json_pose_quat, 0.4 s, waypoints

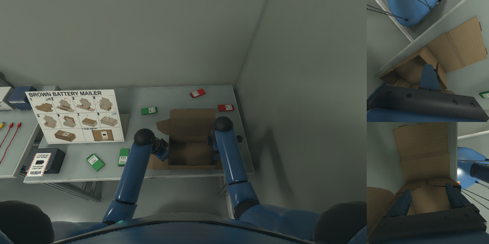R 462 -153 83, 0 0 -100, -100 -5 0, 86. L 417 83 105, 9 -26 -96, 71 70 -13, 0. Base. Head 0 57. Camera 98 1 898, 54 0 -84, 0 -100 0
{"right": {"position": [0.462, -0.153, 0.083], "rotation": [0.001, -0.724, 0.690, -0.002], "gripper": 0.086}, "left": {"position": [0.417, 0.083, 0.105], "rotation": [0.092, 0.375, 0.916, -0.107], "gripper": 0.000}, "base": [0.000, 0.000, 0.000], "head": [0.002, 1.001]}

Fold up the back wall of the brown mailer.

{"right": {"position": [0.459, -0.153, 0.074], "rotation": [0.002, -0.724, 0.690, 0.001]}, "left": {"position": [0.433, 0.148, 0.088], "rotation": [0.056, 0.250, 0.964, -0.067]}, "head": [0.003, 1.000]}
